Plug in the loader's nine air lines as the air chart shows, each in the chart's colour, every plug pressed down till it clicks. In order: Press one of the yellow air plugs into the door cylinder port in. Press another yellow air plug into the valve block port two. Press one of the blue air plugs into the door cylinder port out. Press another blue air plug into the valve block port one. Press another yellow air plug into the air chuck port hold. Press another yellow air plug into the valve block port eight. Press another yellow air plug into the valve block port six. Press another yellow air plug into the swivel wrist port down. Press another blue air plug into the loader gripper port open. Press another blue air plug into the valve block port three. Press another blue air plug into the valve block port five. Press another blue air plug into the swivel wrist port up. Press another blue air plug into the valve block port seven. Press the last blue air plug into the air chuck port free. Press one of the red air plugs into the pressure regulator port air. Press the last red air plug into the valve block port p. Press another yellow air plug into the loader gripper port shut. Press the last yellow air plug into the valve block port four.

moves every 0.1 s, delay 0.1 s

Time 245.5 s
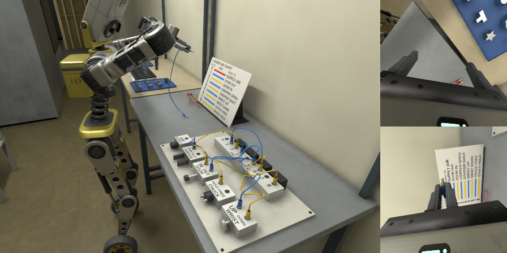C529 R500557530586549515455586475011e476533453 L434610636500600500550500586110e364571643

R511547481513509506500
R516539473513509506500
R520531465512509507500
R523525460512509506500e488524454
R525521459512510506500e483520453
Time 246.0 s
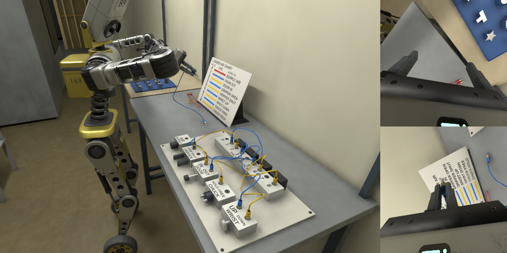C529 R507580517582556513443582505011e478550439 L434611636500600500550500586110e364571643

R526517458512510506500
R526515458512510506500
R526513457512510505500
R527512457512511505500
R527511457511511506500
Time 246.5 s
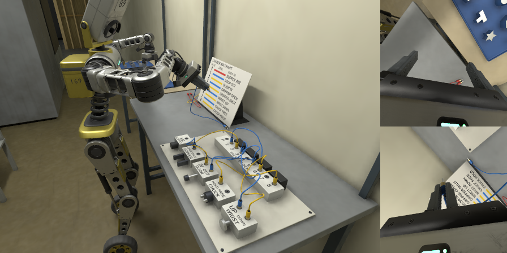C529 R521590494578562512438571534011e467561416 L434610636500600500550500586110e364572643

R526511456511511506500
R527510456511511505500e478504480
R527509456511511505500e482503485
R527508457511511505500e486504489
R526510457511512505500e490503493
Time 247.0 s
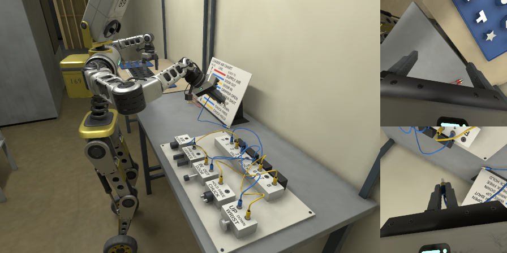C529 R536595469573568510442554561011e455565405 L434610636500600500550500586110e364572643

R526511456510512505500
R527511456510512505500
R527512457510512505500
R526513457510512505500
R525514458510513505500
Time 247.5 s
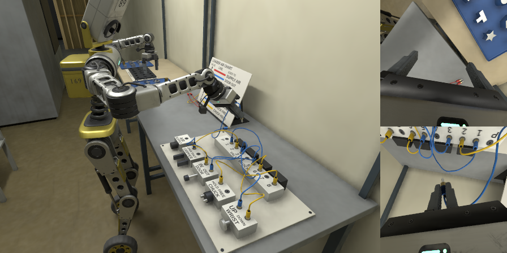C529 R552602443567573509455532583011e453567403 L434611636500600500550500586110e364572643

R525516458510513505500
R525519459509513504500
R524523460509513504500e515505513
R521529463509513505500e518506517
R518533467508513504500
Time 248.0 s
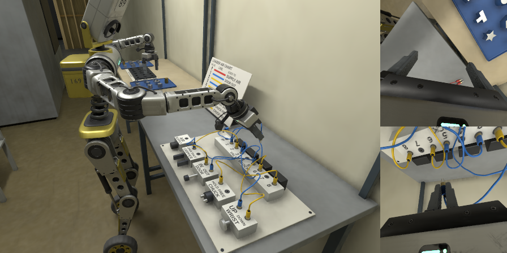C529 R565612422563578507473513595011e459570408 L434611636500600500550500586110e364572643

R513535476507511504500
R508533484505509503500
R504527492503505502500
R502520498
R501510500
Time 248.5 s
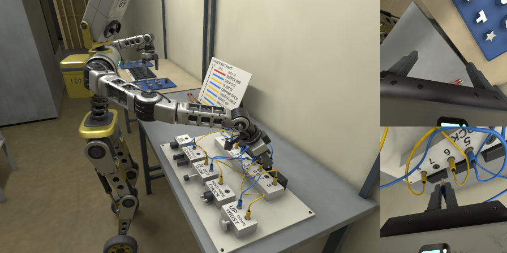C529 R571630410559581506490500599011e468578419 L434610636500600500550500586110e364572643

R500503500
hold
hold
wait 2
R496500495
R493500491
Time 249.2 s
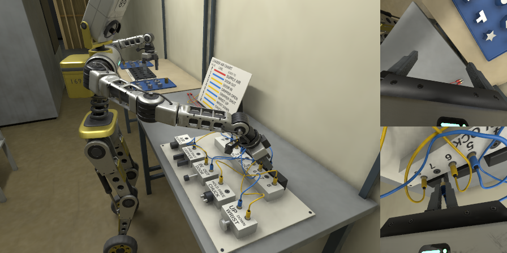C529 R571632410559581506490500599011e468578419 L434610636500600500550500586110e364572643

R495500493
R498500498
R500500500500501500500
hold
hold
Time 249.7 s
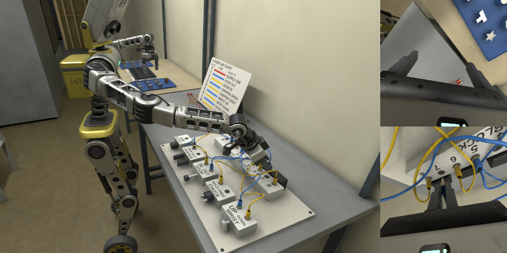C529 R569632408559581506491500600011e466578416 L434611636500600500550500586110e364572643

R500508499
R500515499
R501516500
R501512500
R500507500
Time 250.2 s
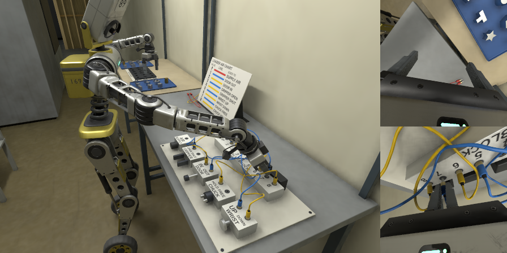C529 R569637408559581506491500600011e467580418 L434610636500600500550500586110e364572643

hold
hold
hold
R500506500
R500510500
R500513500
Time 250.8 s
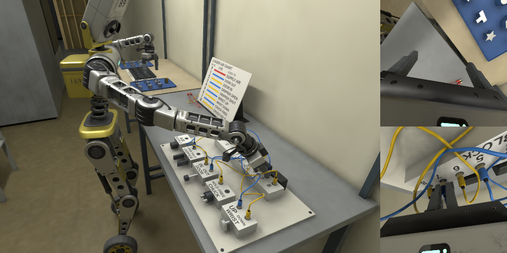C529 R569638408559580506491500600011e467581419 L434611636500600500550500586110e364572643

R500515500
R500514500
hold
hold
R499506500
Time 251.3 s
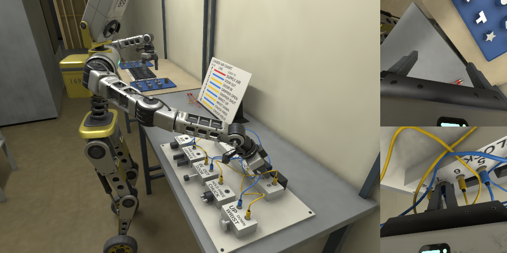C529 R569639408560580506491500600011e468582419 L434611637500600500550500586110e364572643

R499501500499499502515
R499500500
hold
hold
R499498500
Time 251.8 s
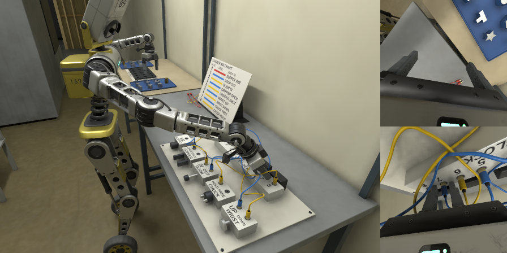C529 R569639408559581506490500600026e467582419 L434610636500600500550500586110e364572643

R494488500
R488476500501501500500e484484477
R486465503505505500500
R489460508510509500500
R493461511513511501500
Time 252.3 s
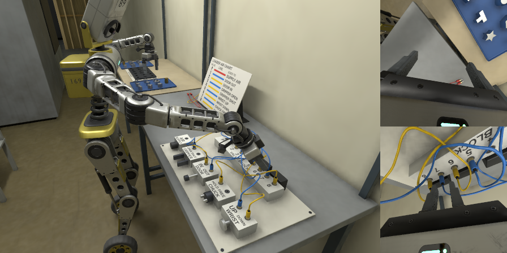C529 R564628409559580507495495600026e461576411 L434610636500600500550500586110e364572643

R495463512514512502503
R497464512514512502500
R498464513515512501496
R498466516515512501500
R498469520514512502500
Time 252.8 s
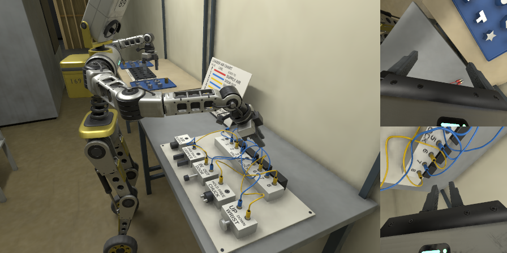C529 R562607416560579514518469593024e457570407 L434611636500600500550500586110e364572643

R497473525514512503500e500489500 Le500501500
R497476529514512503500
R496480531514512503500
R496484534515511503500
R496488536515511503500
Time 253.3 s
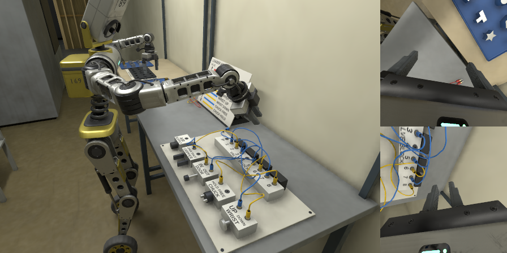C529 R560594431560577521540448575024e457565407 L434610636500600500550500586110e364572643

R495490537514512504500
R495493537514512504500
R496495537514511504500
R496498538515511504500e506499505
R495499538515511505500e505497505
